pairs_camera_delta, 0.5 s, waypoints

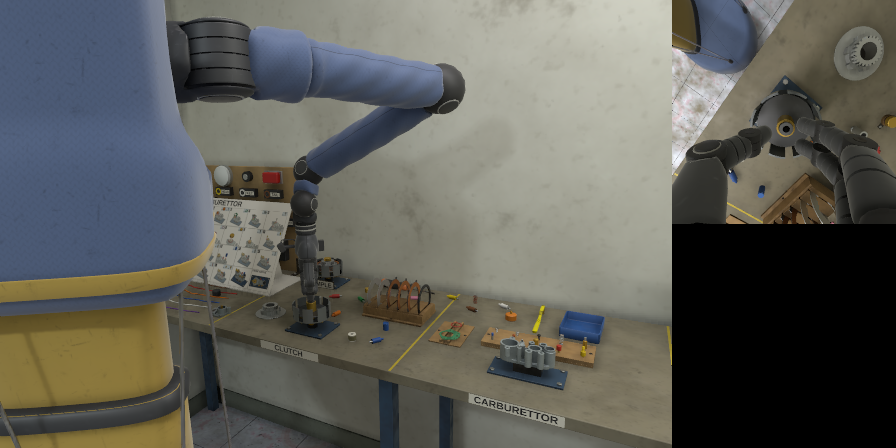R -77 198 1441, 5 97 23, -8 -23 97, 31, tips 0 -27 177, 15 26 178, -15 26 178. Base. Camera 632, -4 -97 -22

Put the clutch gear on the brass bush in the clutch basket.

position x=-34 y=-9 z=+34 rotation rx=-1.5 ry=-27.8 rz=-6.7 grip=+30 thumb thumb_x=+0 thumb_y=-15 thumb_z=+0 index index_x=+0 index_y=+15 index_z=+0 middle middle_x=+0 middle_y=+15 middle_z=+1 | base forward=+0 left=+0 turn_left=+0.0
